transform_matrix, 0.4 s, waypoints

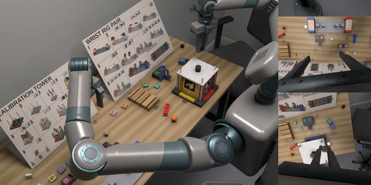R 541 -269 218, 1 0 -100, -22 -98 -1, 23. L 541 420 258, 0 0 -100, -29 96 0, 128. Base. Camera -248 848 1275, 53 -46 -71, -68 -73 -3
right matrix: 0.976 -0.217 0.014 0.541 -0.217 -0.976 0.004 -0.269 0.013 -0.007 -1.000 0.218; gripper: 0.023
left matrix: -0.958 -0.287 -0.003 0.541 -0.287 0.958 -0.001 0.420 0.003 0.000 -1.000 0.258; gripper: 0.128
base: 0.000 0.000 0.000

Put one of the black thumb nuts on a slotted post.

right matrix: 0.955 0.298 0.000 0.455 0.298 -0.955 0.009 -0.273 0.003 -0.009 -1.000 0.223; gripper: 0.000
left matrix: -0.958 -0.287 -0.002 0.541 -0.287 0.958 -0.001 0.420 0.003 -0.001 -1.000 0.258
